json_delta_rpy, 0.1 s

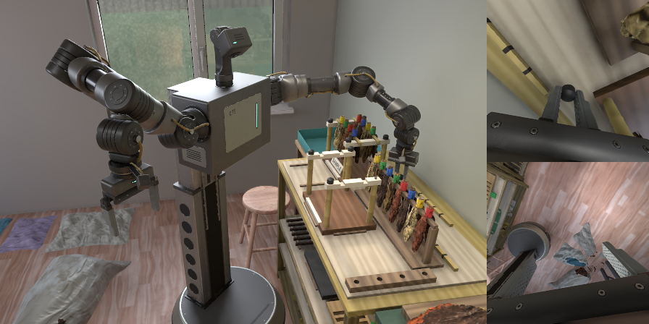R 270 -599 404, 0 0 -100, 0 -100 0, 110. L 570 531 91, 1 14 -99, -100 1 0, 22. Camera 940 -1033 931, -55 70 -46, 79 61 -3

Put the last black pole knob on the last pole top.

{"left": {"position": {"x": -0.2, "y": -5.8, "z": 26.7}, "rotation": {"roll": 0.0, "pitch": -0.1, "yaw": -0.5}, "grip": 0.00}}
